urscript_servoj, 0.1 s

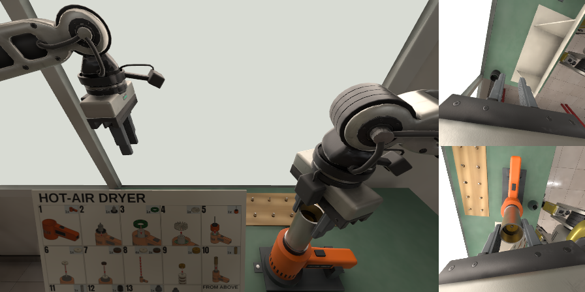R joints 102 41 -95 127 -80 87 148, 327 -119 1060, 0 0 -100, -89 -45 0, 42. L joints 108 59 -91 110 -76 101 -24, 400 260 1131, 0 0 -100, -97 -24 0, 28. Torso joints 476. Base. Head 9 37. Camera 126 14 1363, 79 13 -61, 16 -99 0
servoj([1.7869, 0.7238, -1.6495, 2.2123, -1.4029, 1.5224, 2.5825]) # right
rq_move(158) # right
servoj([1.8875, 1.0377, -1.5845, 1.9172, -1.3295, 1.7595, -0.4227]) # left
rq_move(189) # left
set_torso([0.476])
set_base([0.000, 0.000, 0.0000])
set_head([0.1629, 0.6507])

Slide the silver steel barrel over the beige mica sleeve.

servoj([1.7784, 0.7236, -1.6553, 2.2136, -1.4156, 1.5161, 2.5833]) # right
rq_move(181) # right
servoj([1.8871, 1.0373, -1.5848, 1.9163, -1.3297, 1.7594, -0.4231]) # left
set_base([0.000, 0.000, -0.0001])
